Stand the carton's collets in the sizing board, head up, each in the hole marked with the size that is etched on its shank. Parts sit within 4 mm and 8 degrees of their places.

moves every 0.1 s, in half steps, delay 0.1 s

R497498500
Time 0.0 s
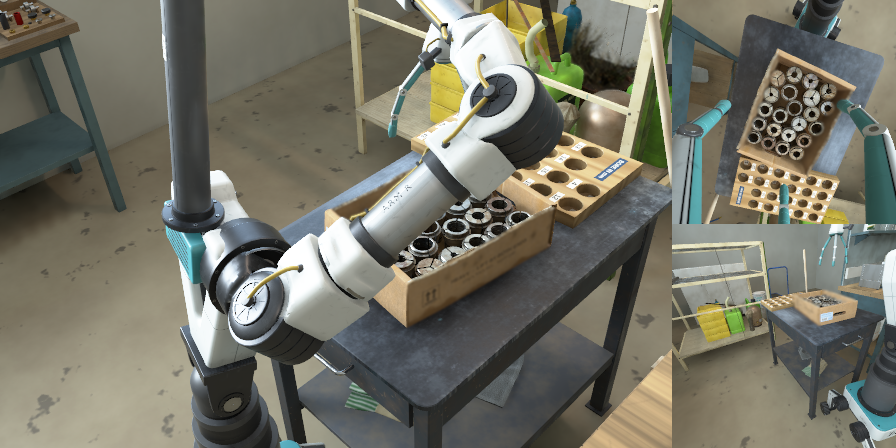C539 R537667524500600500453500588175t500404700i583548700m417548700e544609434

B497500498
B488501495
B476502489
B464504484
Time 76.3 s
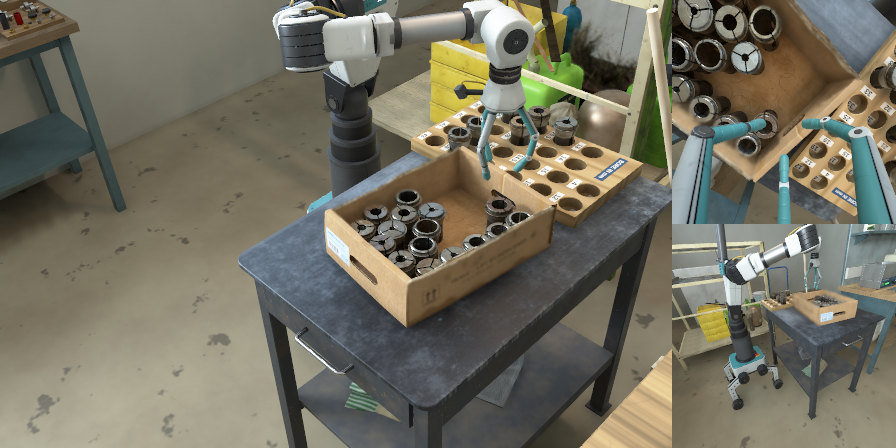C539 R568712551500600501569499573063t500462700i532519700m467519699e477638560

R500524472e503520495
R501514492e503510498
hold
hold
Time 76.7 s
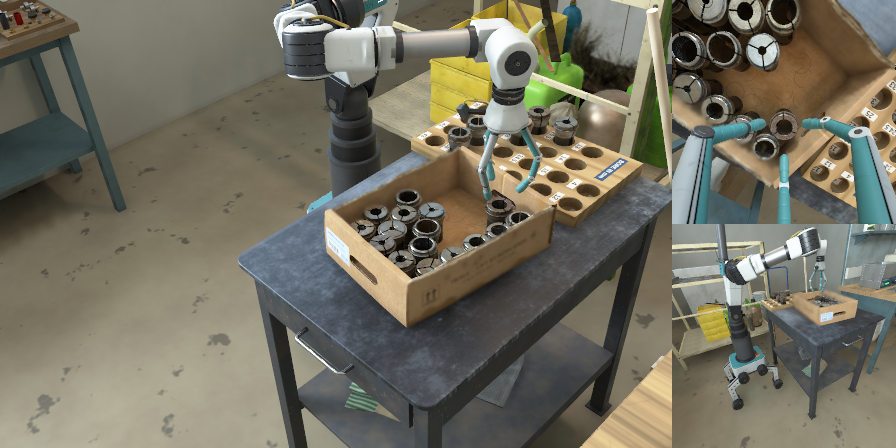C539 R568716545500600500570500572063t500462700i532519700m467519699e477639560

hold
hold
R501504504
R501514504
R501534504499500498500
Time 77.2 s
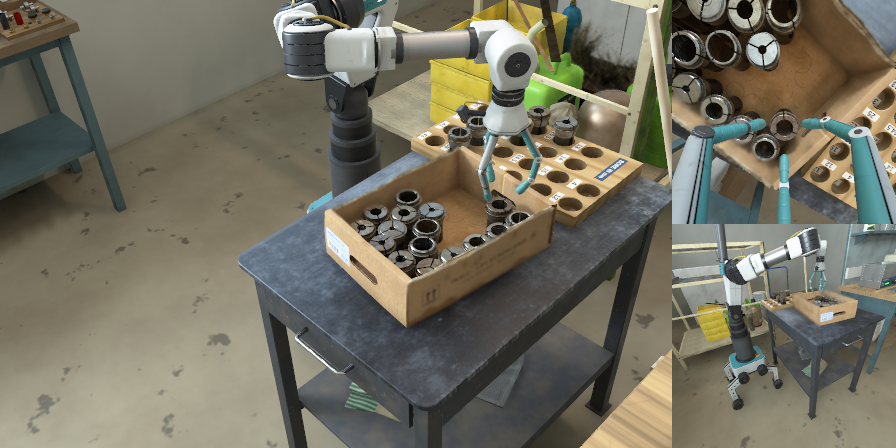C539 R568717545500600500570500572063t500462700i532519700m467519699e477640560

R501548502
R500550503
R500546503
R500534503
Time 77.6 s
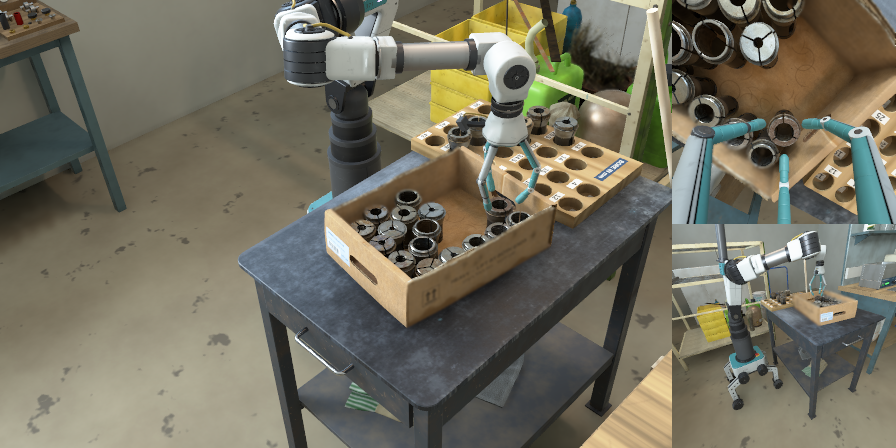C539 R569725545500600500570500572063t500462700i532519700m467519699e477644559

R500526503t500503500i498499500m502499500
R500518503t500505499i495497499m505497499
R500512503t500502500i499499500m501499500e502506499
Re500500500
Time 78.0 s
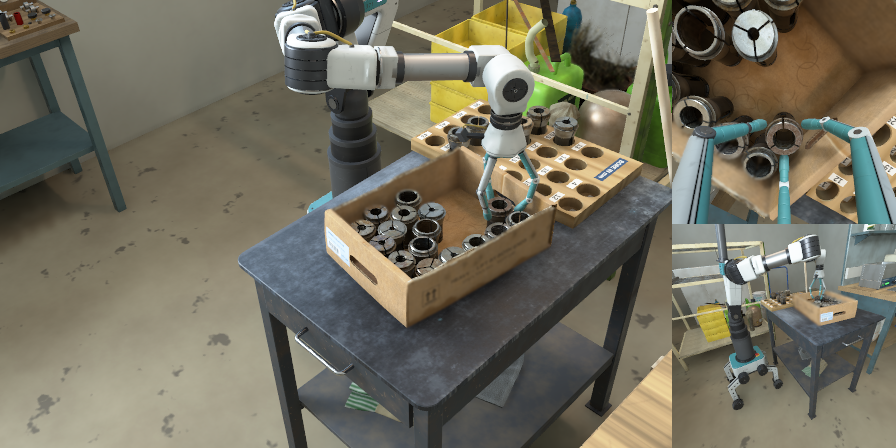C539 R569730545500600500570500572057t500465699i530517699m470518699e477646558

hold
hold
Rt500503500i498499500m502499500
Ri497498500m503498500
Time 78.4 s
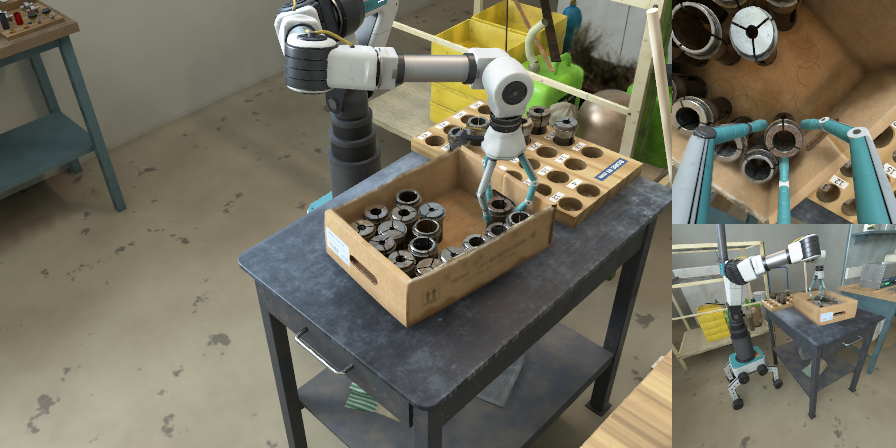C539 R568730545501600500570500572058t500465700i531518699m469518699e477645558

Rt500509498i488493498m511493498
Rt500501500i499500500m501500500
Rt500508498i491495498m509495498
Rt500515496i482490495m518490495
R501496502t500520495i476486493m524486493
R501484502t500520495i475485492m525485492
R500470503i474485491m525484492
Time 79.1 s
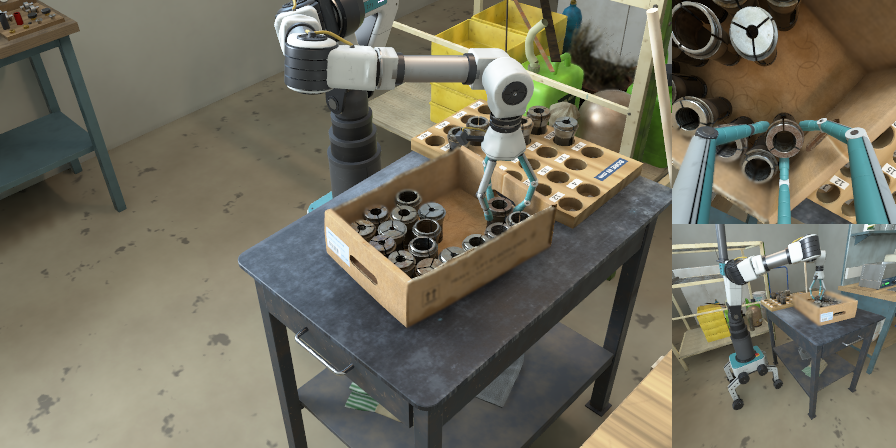C539 R568731545500600500570500572051t500469699i527516699m472517699e477645558

R500440503
R498414504
R501386504t500520495m526485492e504456512
R501374507500504500500e504448515
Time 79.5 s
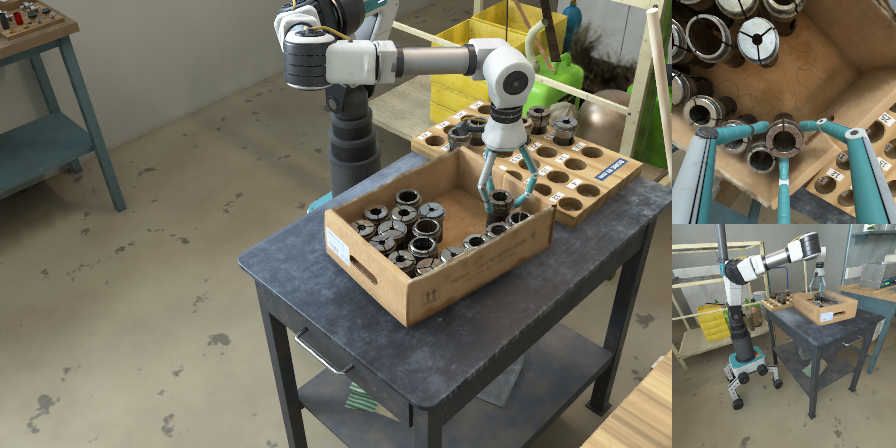C539 R568721545501600500570500572051t500469699i527516699m472516699e477641559

R501374527500514500500e505448516
R501384550500524500500e499448518
R502414583500532500500e502456516
R503442607500536500500e505458516
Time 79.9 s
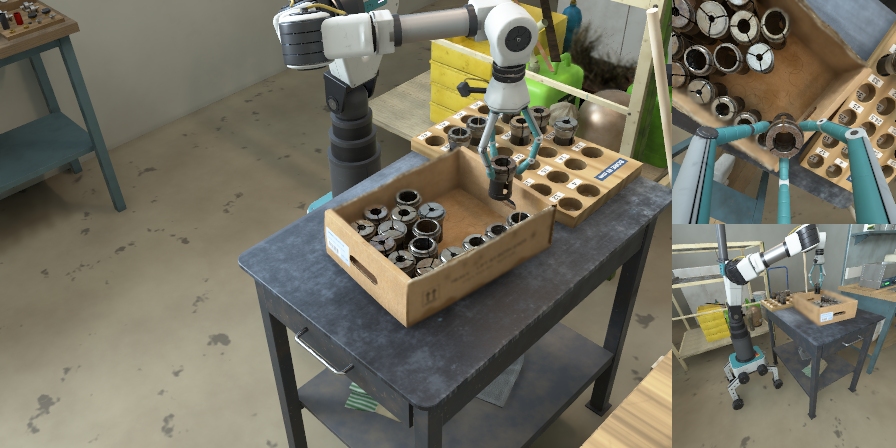C539 R569701550501600500576500565051t500469699i527516699m472516699e477631562

R503468626501538502500e507466515
R504482630501538502500e507468515
R503490633501538502500e512470516
R503494633500536500500e515466519
